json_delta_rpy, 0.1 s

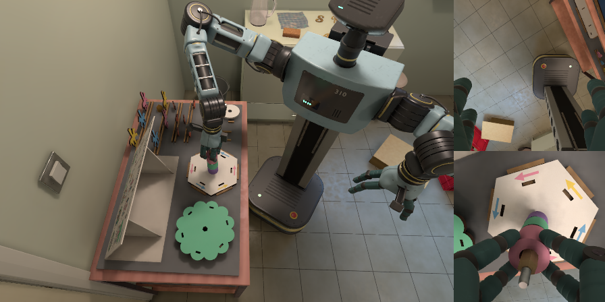R 414 -260 146, 13 2 -99, -95 -29 -13, 18, tips 19 -17 131, 19 17 131, -19 19 131, -19 -19 130. L 356 253 307, 0 0 -100, 0 -100 0, 112, tips 19 66 131, 19 -66 131, -19 -66 131, -19 66 131. Base. Camera 790 59 936, -45 -30 -84, -55 83 0

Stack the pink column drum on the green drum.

{"right": {"grip": 0.03}}
